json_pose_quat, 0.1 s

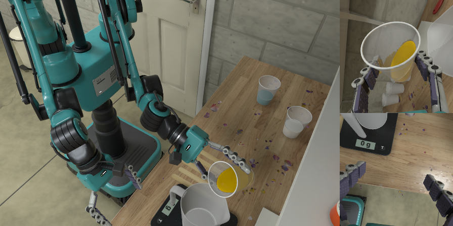R 631 -481 121, 50 0 -87, -1 -100 0, 116. L 853 -302 226, 96 -3 -29, -26 -52 -82, 66. Camera 908 -674 844, -37 56 -74, 83 55 0
{"right": {"position": [0.631, -0.481, 0.121], "rotation": [0.001, -0.966, 0.006, -0.259], "gripper": 0.116}, "left": {"position": [0.853, -0.302, 0.226], "rotation": [0.284, -0.696, 0.402, -0.523], "gripper": 0.066}}

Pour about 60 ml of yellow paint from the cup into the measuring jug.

{"left": {"position": [0.852, -0.302, 0.227], "rotation": [0.295, -0.688, 0.405, -0.524], "gripper": 0.064}}
